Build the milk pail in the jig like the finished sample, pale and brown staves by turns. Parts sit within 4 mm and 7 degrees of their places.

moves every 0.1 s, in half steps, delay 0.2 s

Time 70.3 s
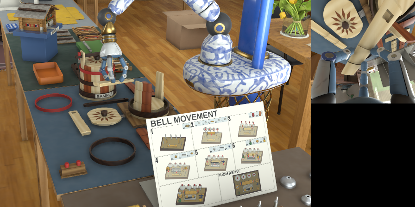C526 R468675663517588456571459443042t500468646i525515646m480515645e515578730

R566434576476566419500m504492497
R561458578479560414500
R554484578480554410500
R543516573480546406500
R533544568481540401500
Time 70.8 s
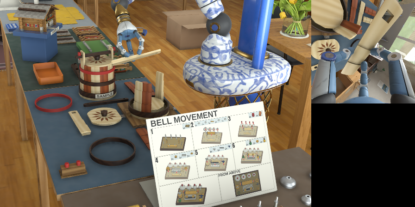C526 R486656680528560425488425435042t500468647i525515646m479515645e529569748

R521578558484532403500i493491496m503492497
R514602548485524408500
R506612534489514422500
R500608521491508436500
R497584511495506456500t500513496i492490496m505491496
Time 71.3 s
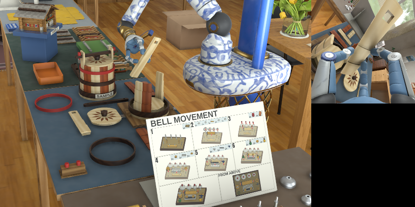C526 R493668696534520408417461461042t500468647i524515646m479515645e517589765

R497554505498504473500
R499524502500502487500m506490496
R500508500i492489496m507490496
hold
hold
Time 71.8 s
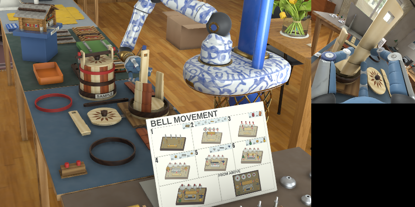C526 R493686699534502406406493466042t500468647i524515646m478514645e506612769

Rm506490496
hold
Ri494490496m504491496
Rt500512496i495490497m504491497
hold
R500498500500504500500
R501496502500508500500t500513496i494489496m505490496
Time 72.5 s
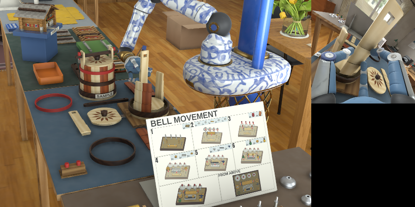C526 R493687699534503406406493466041t500467647i523515646m479514645e506612769

R501494504500516500500
R503494503499520498500
R503494503499518498500
R501496502500514500500t500514496
hold
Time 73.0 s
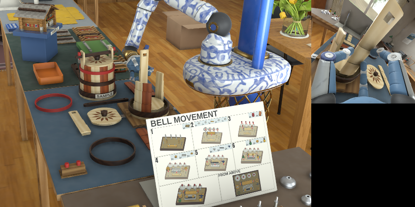C526 R493686700523502403403493477041t500467647i523515646m479514645e509610772

hold
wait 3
R502502501
R502506501
R502512499
R500516500i495489497m505489496
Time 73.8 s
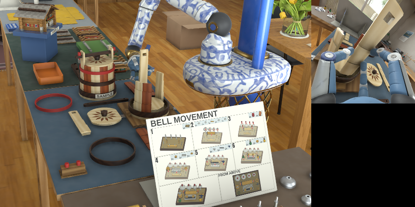C526 R493685700518502402402493482041t500467647i523515646m479514645e511609774

R500520500
R500522500
R500526500
R500528500500502500500
R500524500
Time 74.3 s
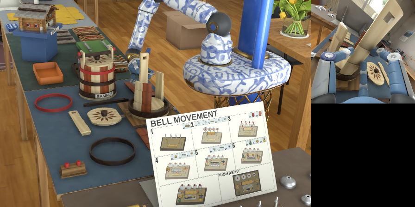C526 R493690700518502402402493481041t500467647i523515646m479514645e509613774

R500516500
Rt500513496i496489497m505490496
R500502500
hold
hold
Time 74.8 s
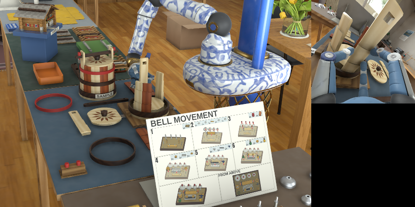C526 R493695700518502402402493482041t500467647i523515646m479514645e508618775

R500500500t500507498i498495498m503495498
Rt500501500i499500500m499500500
Rt500499500i501500500
Rt500498500i502501500m498501500
Rt500498500i503501500m498501500
Rt500497500i503501500m497502500
Rt500492500i510504500m489505501
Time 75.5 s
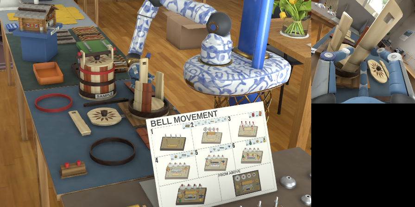C526 R493695700518502402402493482044t500465647i524516646m478514645e508618775

Rt500487500i514506500m484508501
Rt500490500i513506500m485507501
Rt500495500
Ri504502500m495502500
hold
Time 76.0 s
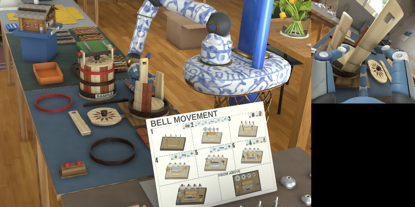C526 R493695700518502402402493482071t500454647i536522646m465521646e508618775

R499500502
R496500507i501500500
R492492517502500499500
R488480529503500497500
R485458540509500495500t500505499i496498500m504498500e513448494
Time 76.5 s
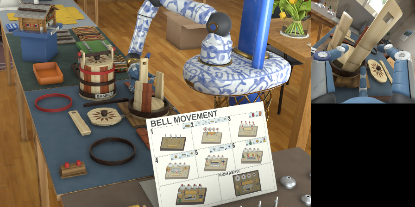C526 R492695701518502402402493482077t500453647i540523646m460523646e508618775

R485430546517500493500t500504499i495497500m505497500e523414485
R489400541524502491500t500502500i498499500m502499500
R493378527532502488500t500502500i498499500m502499500
R499368504540504486500t500506500i493496499m507496499
R505372475545508484500t500501500i498499500m502499500
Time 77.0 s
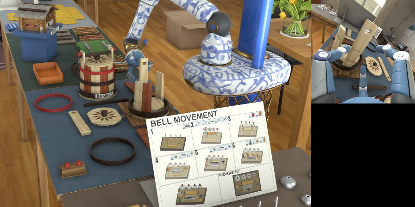C526 R489682710517513402402500483070t500456646i537521646m463521646e514600772

R511392440549510481500t500500501i501500500m499500500
R514418408553512480500m497502501
R518450384551514483500t500499500
R523480372548516486500
R523506368545516489500
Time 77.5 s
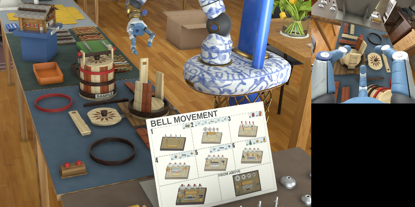C526 R491654701516550415402520494067t500458647i535520646m465520646e537563747

R521528367541516492500
R521544368539518492500
R521556375538518493500
R520566379536518496500
R519576382535518498500
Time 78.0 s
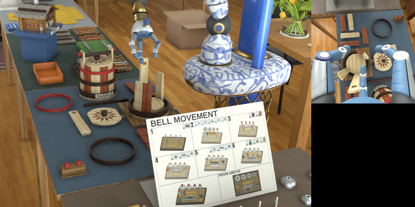C526 R497657668512579440406528518068t500458647i536521646m464521647e548556727

R519586388535520498500
R517596397535520500500
R514606408536520502500
R514616421536520502500
R510618436535520504500
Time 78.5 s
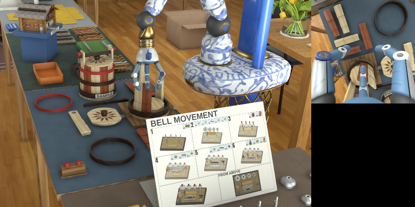C526 R502678640508594467412522541068t500458647i536521646m464521647e538564704

R507614454533520505500
R504596472526516505500
R502572485520512504500
R499542496511506503500
R500518500
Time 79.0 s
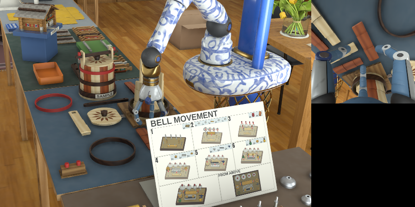C526 R505706625503600495420505560068t500458647i536521646m464521647e538584673

hold
hold
hold
hold
R499508502
R499516502
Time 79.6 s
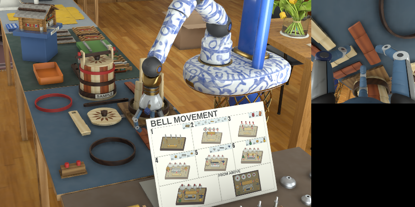C526 R504711625502600500421501562068t500458647i536521646m464521647e539589668

R498526501
R498534501
R498536501500502500500
R498532501
R498522501
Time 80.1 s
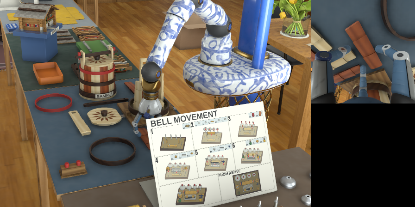C526 R504717625502600500422501562068t500458647i536521646m464521647e538593667

R499514502
R500506500
hold
Rt500503500i498499500m503498500
Rt500508500i493496500m507495500
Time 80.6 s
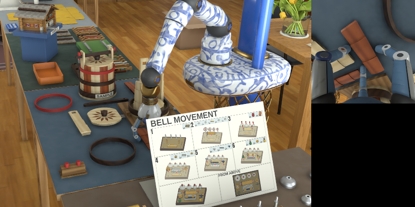C526 R504722625502600500422501563068t500458647i536521646m464521647e536596665

Rt500512500i490494500m510494500
Rt500502500i499500500m502499500
Rt500503499i495497499m505497498
Rt500506498i490494497m510495497
Rt500511497i485492496m514492495
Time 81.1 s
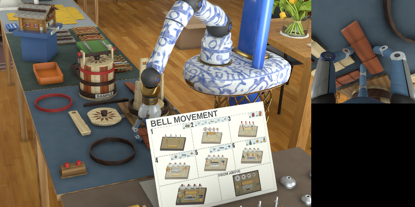C526 R504722625502600500422501563055t500465647i532518647m469517647e537596665

R501500502
Rt500509497i484491495m512495496
Ri483490495m510499498
Rt500507498i484490495
R500498500i485490495m509502498
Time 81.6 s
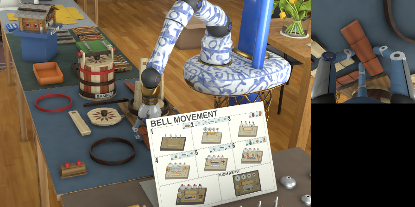C526 R504722625502600500422501563043t500472645i530518646m476509644e537596665

R500494500500498500500m510502498
R500488500502494501500
R500476500507482504500t500505499
R502468501513466509500
R506460507523444514500
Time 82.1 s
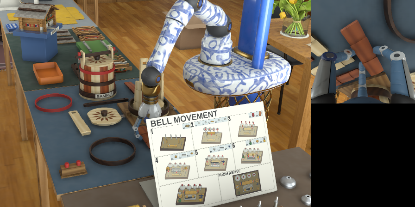C526 R504720625501600502420500560043t500472645i531517646m477510645e537595665

R508456512530426516500m510503497
R512452519539414513500
R514454527545410512500
R518454532552410507500
R520454540557412504500t500506498i483491495m508498497
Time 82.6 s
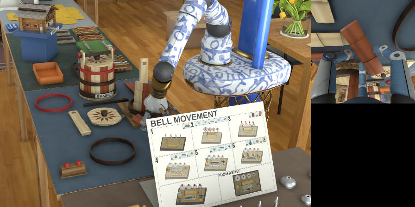C526 R505709629483596521402483502043t500472645i531517646m478511644e548591663

R519456544560416499500
R521458548565420493500
R522460552570424490500e524496497
R522464554575428486500
R521468556578434481500
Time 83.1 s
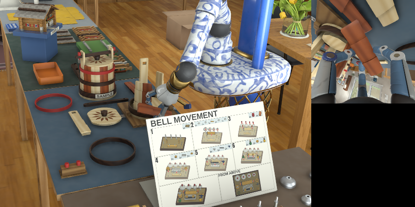C526 R509697641458579545430504428042t500473645i531517647m477509644e559587661

R521472556581438478500
R520478554584444475500i484490495m509501498
R517482551588450474500
R514490548590458471500
R511496545591464469500
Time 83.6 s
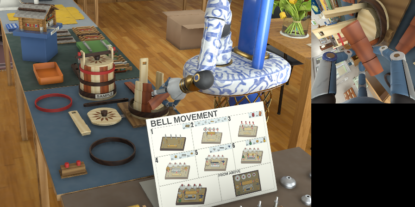C526 R514689656440551562483567428042t500473645i531518647m477509644e564588660

R510506541592470466500
R506512534592476466500
R502516527586484468500m510502497
R500518521577490471500
R500516513556494479500
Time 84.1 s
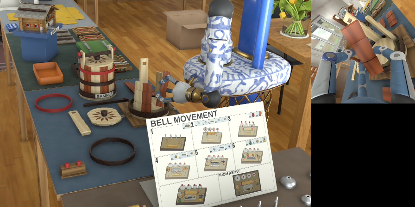C526 R516688666430515570522598501042t500473645i531517647m477509644e565601652

R498512507536496487500
R499506502517500493500
hold
R501500502500500500500
hold
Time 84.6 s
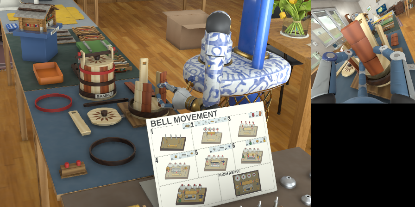C526 R515691668429499570535586537042t500473645i531517647m478510644e563613648

hold
hold
R499502498502502499500
R501508498i484489494m510502497
R501512498501504498500
R502516499501504498500
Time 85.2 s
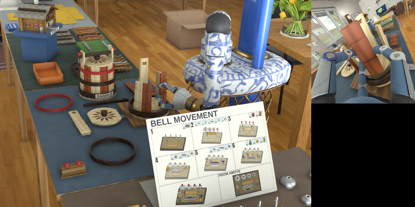C526 R515691668429498570535586537042t500473645i531517647m478510644e563614648

R500520500
R498522501i483492495m507498498
R498526501
R500528500
R500524500
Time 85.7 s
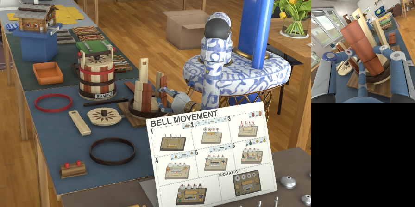C526 R516696668430498572536585537042t500473645i532517647m478509644e562618647

R500516500i485489494m509501497
R500508500
hold
R500500500
hold
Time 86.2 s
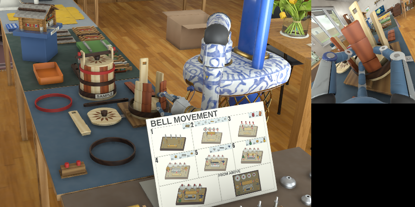C526 R516701668430498572536585537041t500473645i531518647m478508644e562623646

Rt500504499i489492497m506500499
Rt500501499i496497499m502501499
Rt500499500i500501500m499500500
Rt500499500i501501500m499501500
Rt500498500i501501500m498501500
Rt500497500i501501500m498502500
Rt500492501i504502500m493505501
Rt500486501i509505500m487511502
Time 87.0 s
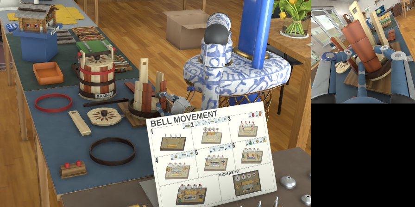C526 R516701668430499572536585537045t500472645i533519647m477508644e562623646

Rt500485501i509505499m485512502
Rt500489501i506503500m489510502
Ri501501500m490509502
Rm490510501
Rt500499500m490511501
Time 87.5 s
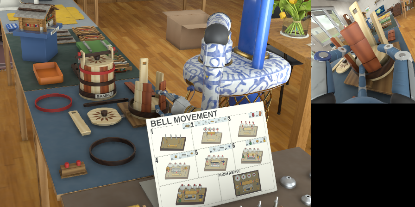C526 R516701668430499572536586537071t500455646i542524647m466516645e562623646

Rm490512500
R499502502m491512500
R502502499m491513500
R507502494m491513500
R518496482494500500500m491513500
R530488474482502503500m492512499
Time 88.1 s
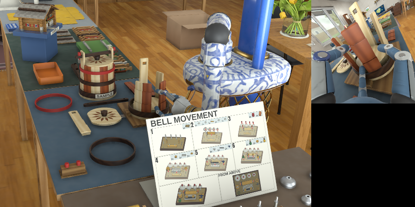C526 R516700668430499572536586536076t500453647i541524647m461520647e563623646

R536470468461506509500
R538452466440508516500t500503500i498498500m499500500
R531438472422514519500t500508500i493496500m507491501
R522434481410522520500t500512500i490494500m509490501
R508436493406532522500t500512500i489494500m509491500
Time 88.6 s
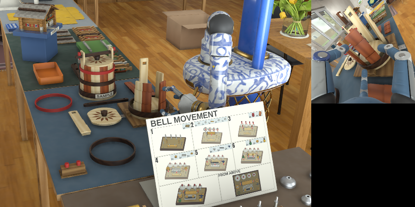C526 R523695661432514572531594512085t500454647i541524647m452533646e567611648

R499442504408540519500t500512500i489494500m510493500
R491450513411546516500t500510500i489494500m510494500
R485456521414552513500t500505500i495497500m511494500
R479464527419560509500t500504500i495497500m511494500
R476470530424566504500i498499499m502499499
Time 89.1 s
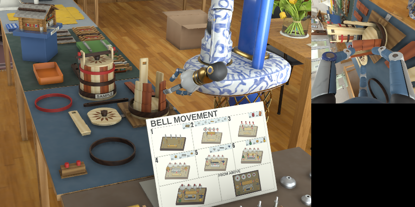C526 R526681659445558560505574433051t500471647i527516647m465520647e567578668

R474478531429572498500t500506498i493496497m504498498
R474484533432574495500t500501500i499499500m502498500
R474490531438578489500t500499500m503498500
R477494528443582484500m503498501
R481500520451578481500t500499500i500501500m501500500
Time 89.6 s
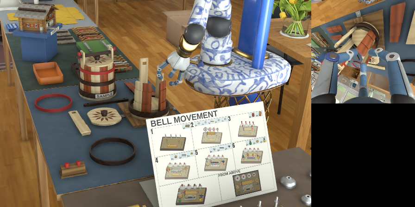C526 R521676666472590534452517414035t500477646i520512645m474515646e563559695

R484504515461566480500i501500500m503499500
R491506511472548483500m502499500
R495504506482532489500i501500500
R499502502492516494500
hold
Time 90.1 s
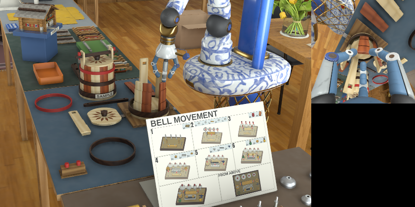C526 R517676670498600504410500456035t500475646i522512647m477514646e560556708

hold
hold
hold
R499508498500498500500
R499518498502496499500
R499528498
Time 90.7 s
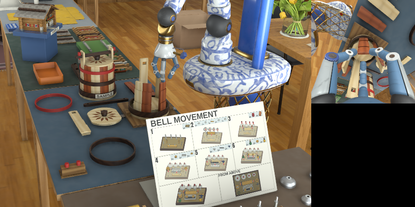C526 R517676670501600501407501463035t500475646i522512647m478513646e559556708

R499532498500496500500
R500528500
R501518502
R502508499
R502502499
